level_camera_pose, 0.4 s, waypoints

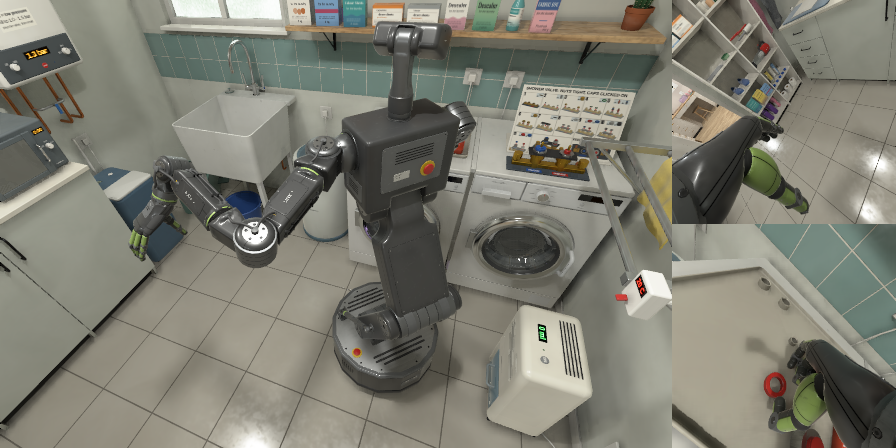R 350 820 1509, -1 100 0, 19 0 98, 29, tips 16 16 107, 16 77 107, 6 43 74, -10 40 66, -22 39 60. L -513 617 614, 1 100 1, 80 -1 60, 96, tips 15 12 123, 21 -106 124, 4 -106 125, -13 -107 122, -28 -104 102. Base. Camera 1700, -4 68 73, 100 5 0
R587705627499600500519500598029t500500500i500500500m500500500r500500500l500500500 L372654403501600501580499560096t500500500i500500500m500500500r500500500l500500500 B500500500

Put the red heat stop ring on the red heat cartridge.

R588713627499600500519500598029t499500500i500499500m500500499
